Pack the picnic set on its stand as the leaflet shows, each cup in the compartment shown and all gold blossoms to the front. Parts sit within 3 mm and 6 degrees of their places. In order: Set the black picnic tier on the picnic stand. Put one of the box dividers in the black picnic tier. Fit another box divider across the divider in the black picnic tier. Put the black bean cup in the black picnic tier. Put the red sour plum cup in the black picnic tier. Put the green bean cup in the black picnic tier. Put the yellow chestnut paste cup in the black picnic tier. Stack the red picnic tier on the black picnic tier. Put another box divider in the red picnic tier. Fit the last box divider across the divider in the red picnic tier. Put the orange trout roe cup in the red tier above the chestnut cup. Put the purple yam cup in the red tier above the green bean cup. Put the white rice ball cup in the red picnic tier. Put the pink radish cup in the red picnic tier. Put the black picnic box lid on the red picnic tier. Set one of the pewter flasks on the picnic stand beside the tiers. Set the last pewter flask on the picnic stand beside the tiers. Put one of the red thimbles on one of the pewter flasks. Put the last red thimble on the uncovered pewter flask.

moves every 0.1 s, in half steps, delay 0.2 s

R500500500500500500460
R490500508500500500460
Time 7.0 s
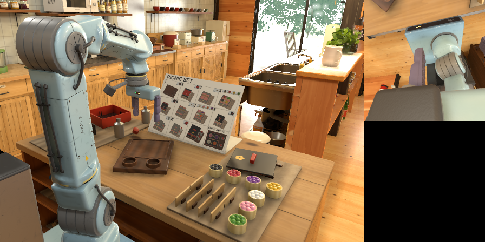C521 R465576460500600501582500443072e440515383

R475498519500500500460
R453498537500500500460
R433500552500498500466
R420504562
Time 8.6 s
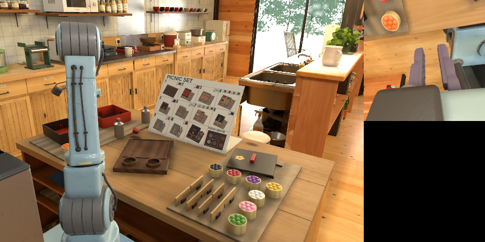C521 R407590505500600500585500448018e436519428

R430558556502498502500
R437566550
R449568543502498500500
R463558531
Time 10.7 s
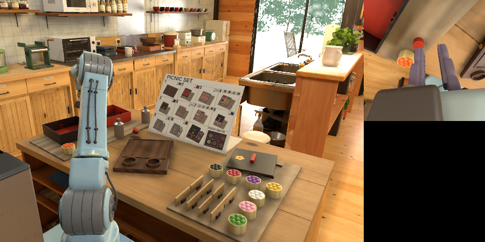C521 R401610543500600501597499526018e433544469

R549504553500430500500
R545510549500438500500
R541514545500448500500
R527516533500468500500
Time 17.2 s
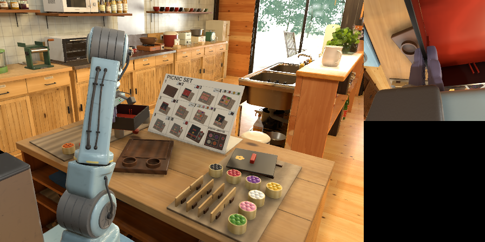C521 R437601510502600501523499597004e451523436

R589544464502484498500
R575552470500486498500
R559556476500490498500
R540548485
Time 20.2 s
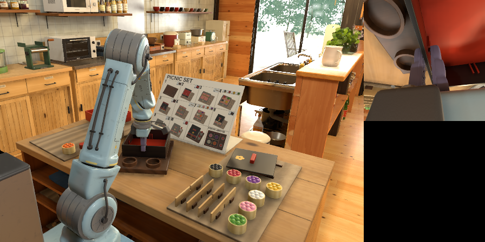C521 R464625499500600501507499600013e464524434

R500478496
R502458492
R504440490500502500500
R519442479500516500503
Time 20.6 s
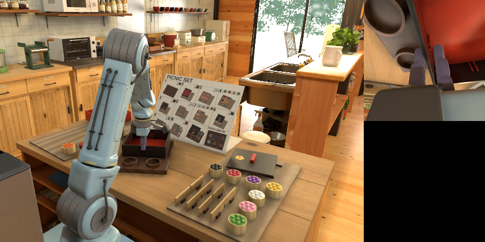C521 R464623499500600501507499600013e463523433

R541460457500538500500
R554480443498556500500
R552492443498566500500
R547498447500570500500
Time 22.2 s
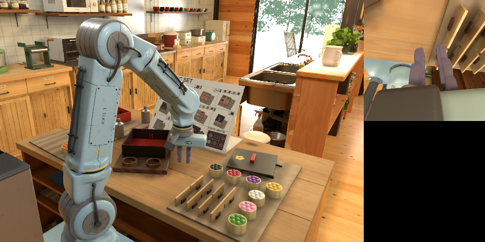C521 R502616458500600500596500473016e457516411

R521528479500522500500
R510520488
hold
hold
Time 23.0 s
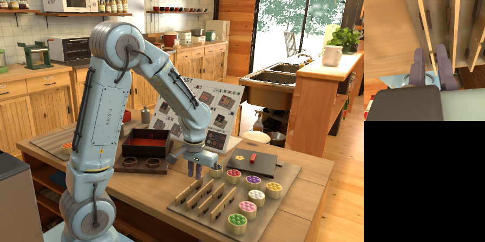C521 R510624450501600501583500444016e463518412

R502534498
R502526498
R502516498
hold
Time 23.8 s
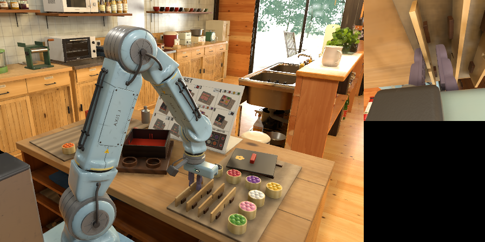C521 R510633450501600500583499444016e469520417

hold
hold
hold
hold
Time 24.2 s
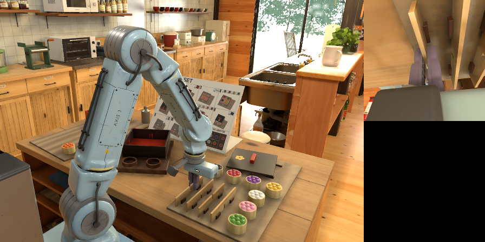C521 R510633450500600500583500444004e469520417

hold
R500484500
R500464502
R496442506
R490430516500498502500
R477432539500492502500
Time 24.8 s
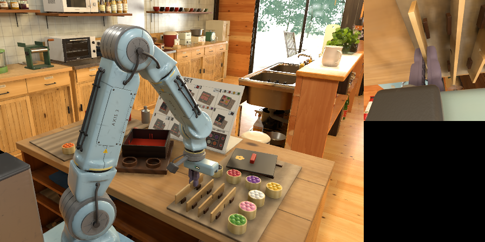C521 R510630450501600500583499444004e467519415

R464448563502488504500
R456462579502486506500
R454472583502482506500
R452482587502480506500
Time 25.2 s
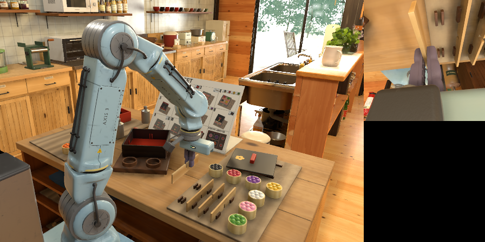C521 R504614460499600501586502449004e458517412

R450486587502482506500
R450490589502482506500
R450494589502482508500e525514541
R452496587502482508500
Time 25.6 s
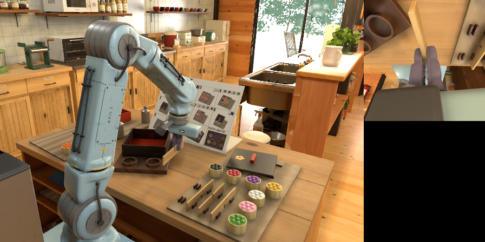C521 R494611477495600501592505460004e459518417

R452498587502480506500
R448500589502480506500
R450502589502482506500
R450506589500482506500
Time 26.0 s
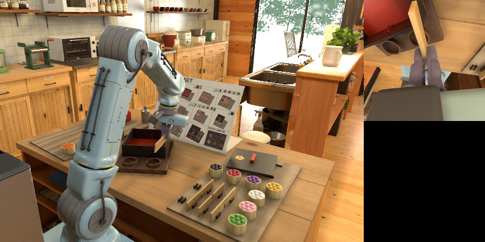C521 R482609498489599500596511476004e465523431

R452510585500482506500
R456516577500486506500
R464518563502490504500
R477516543
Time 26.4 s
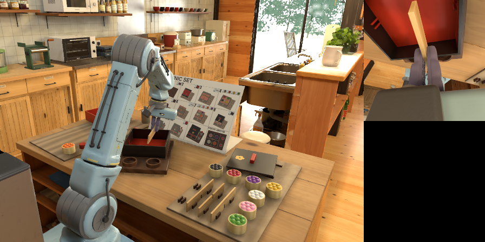C521 R470611518484599498598515489004e468531446

R487512524
R496506510
hold
hold
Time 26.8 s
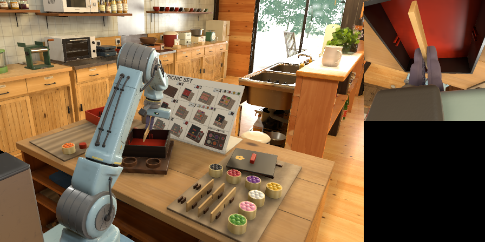C521 R466614526483599498598517493004e468534451

R500510498
R502518498
R502514500
R502506502
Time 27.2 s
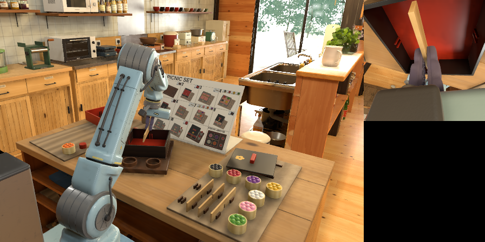C521 R466615526483599498598517493004e468534451

R500510500502500500500
R500518500506500500500
R500522500
R500520498
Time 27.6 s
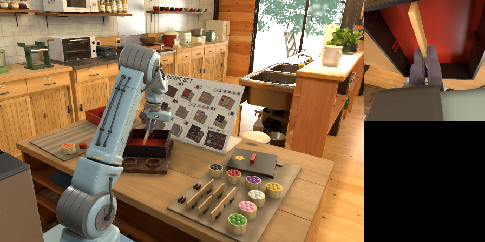C521 R466618526483599499598517493004e469535452

R502514500
R504506498500500498500
R502506500500500490500
R498508500499500482500
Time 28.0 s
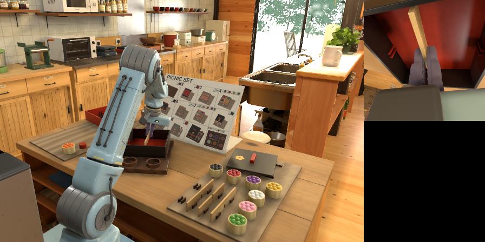C521 R466622526483599501598517493004e469535453

R496504500498500486500
hold
hold
hold
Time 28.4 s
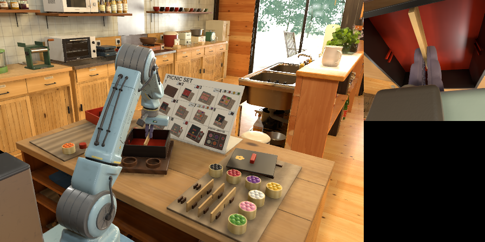C521 R466623526492600501599508493004e466535453

R500508502500500490500
R500516502499500482500
R498520502498500486500
R498522500
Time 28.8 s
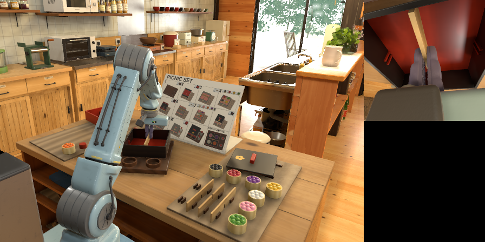C521 R466624526497600501600503493004e465535454

R500518500
R500510500500500500510
R500504500500500500507
hold
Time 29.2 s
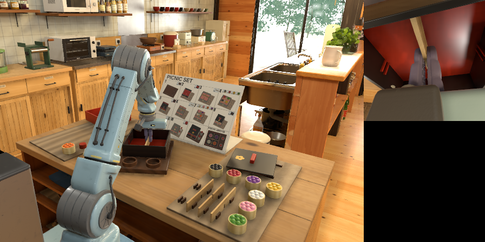C521 R466628526501600500600499493005e463536456

hold
hold
hold
hold
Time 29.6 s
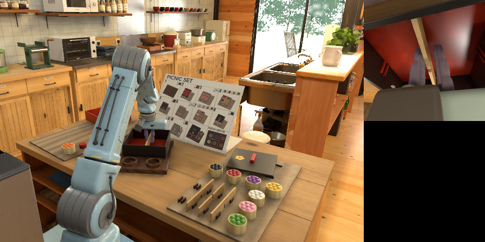C521 R466628526501600500600499493013e463536456

R496486500
R494470500
R496448498
R504434492500500500503
R521444467500502500500
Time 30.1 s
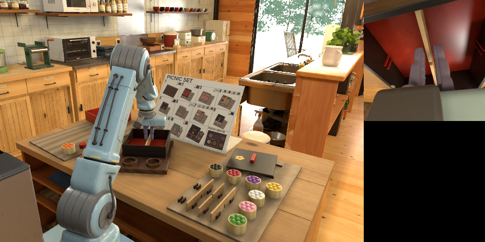C521 R465624526501600500600499493013e462535455

R538462443500506500500
R548476425500512500500
R550488417500514500500
R554496413498516500500
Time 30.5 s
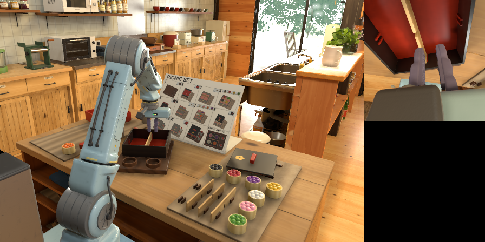C521 R471613517501600500599499489016e461529445

R554498413498518500500
R554500415500518500500
R554502415500518500500
R554506415500518502500
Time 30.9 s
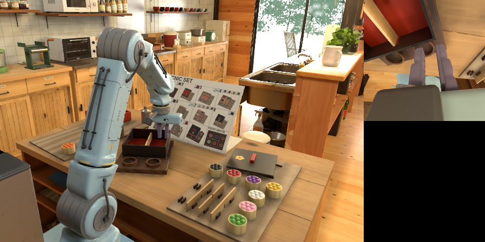C521 R483612498501600500597499477016e461522432

R554508415500518500500
R552508415500516500500
R552510417500516500500
R554512417500518500500
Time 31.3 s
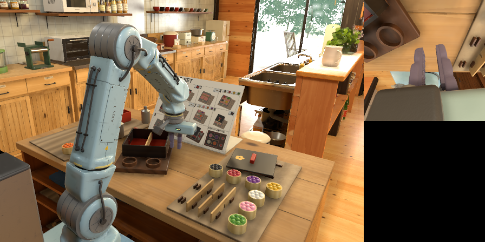C521 R495613480501600500593499464016e460519421

R554514417500518500500
R552518417500518500500
R550522419500516500500
R546524427500512500500
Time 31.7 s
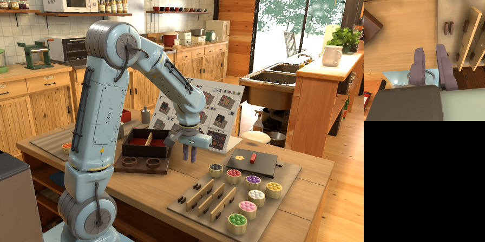C521 R508617459500600501587500450016e461517413

R538526441500510500500
R525524459
R515518476
R506508490
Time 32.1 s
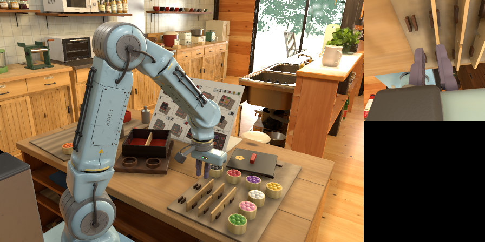C521 R516622446500600501583500444016e464518412

R502502498
hold
hold
R500516500
R502534498498500498500
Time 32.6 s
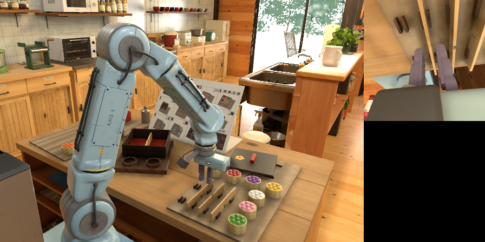C521 R518624444500600501583500444016e466518412

R504540498
R502534498
R502526498
R502516498
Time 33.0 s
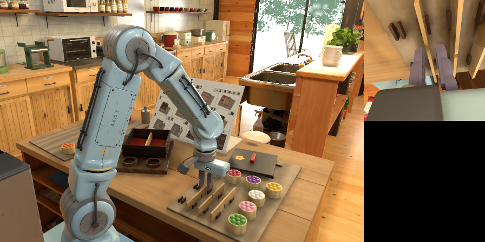C521 R518629444501600500583499444016e470520414

R502508500
R500502500
hold
R500500500500500500484
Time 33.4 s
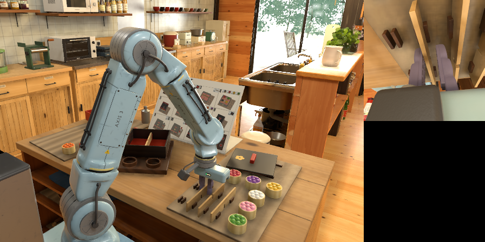C521 R519633444501600500583499444016e473521416

hold
hold
hold
hold
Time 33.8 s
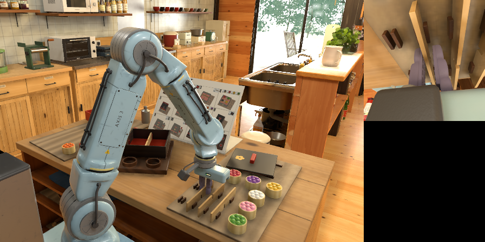C521 R519634444501600500583499444006e473521416

hold
hold
hold
R500482500
R498460502
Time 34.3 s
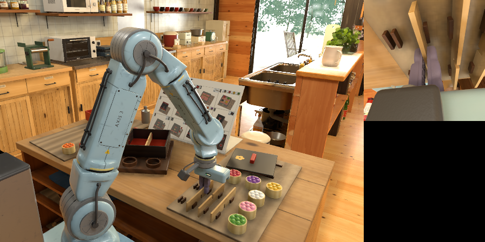C521 R519634444501600500583499444004e473521416

R494438510500502500500
R487428522500504502500
R473432545502514502500
R458448567502526504500
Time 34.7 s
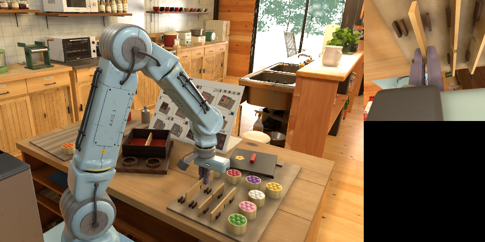C521 R518623445501600500582499443004e467519413

R452464579502532506500
R450476583504534506500
R450484583506536506500
R448486585506536504500
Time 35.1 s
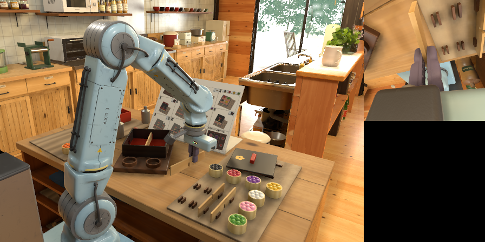C521 R507612462498600502567503426004e459517413

R450490583504534504500
R450494583504536504500
R450496585506538504500
R450498585508536504500
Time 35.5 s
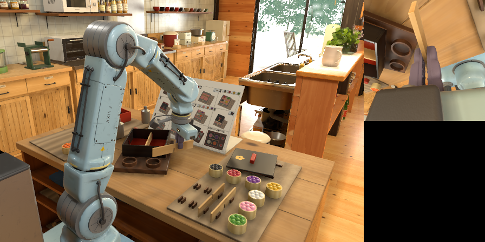C521 R497610478496600506547507412004e458518417

R450500585508536502500
R450504585506536502500
R450506583506536502500
R452510583506534502500e501516546
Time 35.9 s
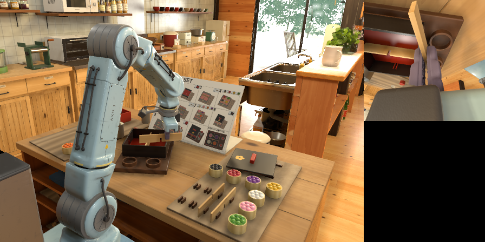C521 R485610497496599512521513403004e458519425

R454514577506528502500
R460516567506522502500
R471516549504514500500
R485514528
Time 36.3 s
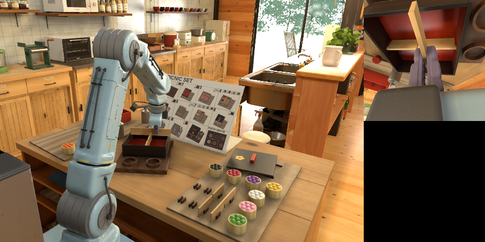C521 R474612515497598517497517402004e457523435

R496508510
hold
hold
R500500500
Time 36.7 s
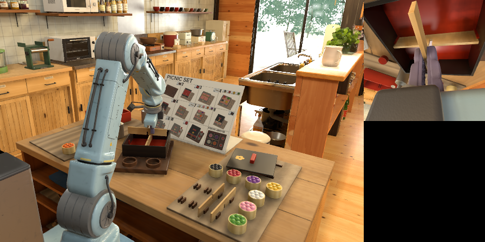C521 R471615520498598518493518402004e456525441

R500502500
R500508500
R500514500
R502512500
R504508500
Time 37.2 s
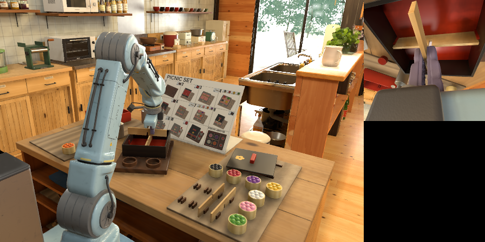C521 R471616520498598519493518402004e457525441

R502512500498500496500
R500520500498500494500
R498522500500502496500
R500520500500502498500
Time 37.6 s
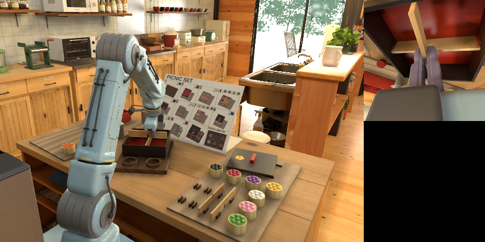C521 R471618520500598518493518402004e457526443

R498512498500500498500
R500506496498500500500
R500506498490500500500
R500508502482500501500
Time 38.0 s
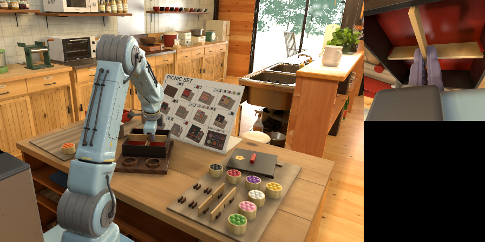C521 R471622520502598518493518402004e456527444

R500506502
R502500502496500500500
R500500500
hold
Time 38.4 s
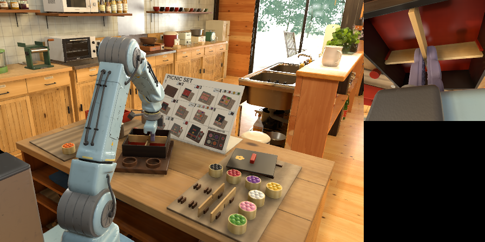C521 R471623520501600509493509401004e456529448

hold
hold
R500506500490500502500
R500514502482500501500
R500522502486500500500
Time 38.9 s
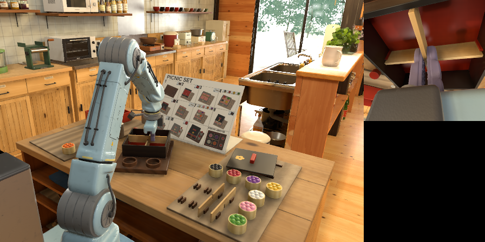C521 R471623520501600509493509401004e456529448

R498520500
R500516500
R500512500500500500510
R500504498500500500507
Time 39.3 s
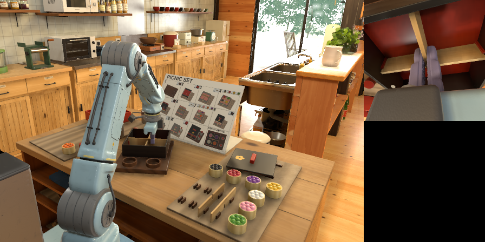C521 R471627520501600500493500400004e457532453

hold
R500500500
hold
hold
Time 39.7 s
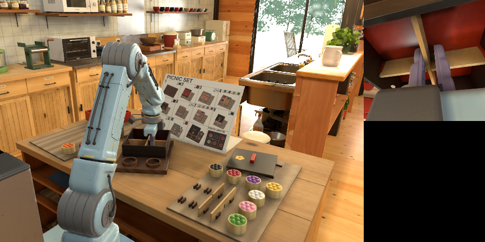C521 R471628520501600500493500400013e457533453

hold
R500484502
R500466504
R502446502
R512436494500498500540
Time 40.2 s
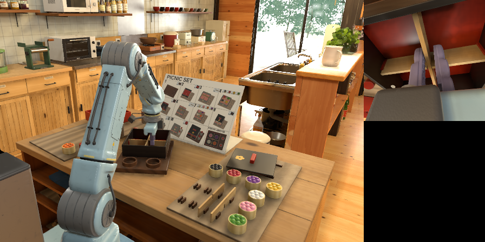C521 R471626520501600500493500400013e457532453

R539446473500496500540
R567466454500492500540
R584484444500486500536
R588494442500484500500
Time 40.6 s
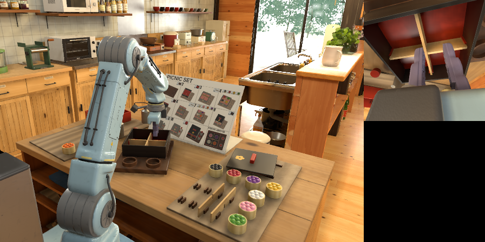C521 R477614517501600500495500400031e457529447

R590500440500484500500
R590504440500484500500
R588508440500484502500
R588510442500484500500
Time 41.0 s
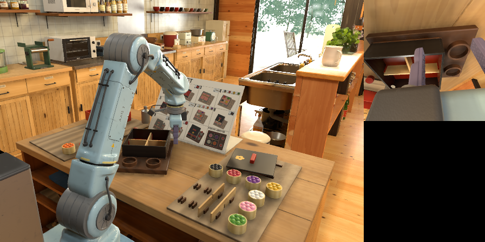C521 R497613504501600501507500400061e463526439

R588514440500484500500
R586518442500484500500
R577520448500486500500
R565522456500488500500
